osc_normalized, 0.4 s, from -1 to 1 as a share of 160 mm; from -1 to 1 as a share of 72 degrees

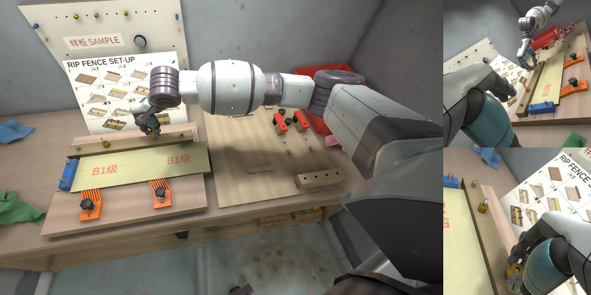R 677 -24 119, -1 1 -100, 89 46 0, 13, tips 22 40 153, 34 74 155, 9 74 154. L 636 511 241, 9 -33 -94, -22 91 -35, 119, tips 21 14 152, 30 -130 154, 6 -130 154. Base. Head -27 54. Camera 144 -34 653, 53 -27 -81, -46 -89 0

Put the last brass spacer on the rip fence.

[0.000, -0.001, -0.062, 0.000, 0.000, 0.000, 1.00, 0.000, 0.000, 0.000, 0.000, 0.000, 0.000, 0.000, 0.000, 0.000, 0.000, 0.000, 0.000, 0.000, 0.000, 0.000, -1.00, 0.000, 0.000, 0.000, 0.000, 0.000, 0.000, 0.000, 0.000, 0.000, 0.000, 0.000, 0.000, 0.000, 0.000]
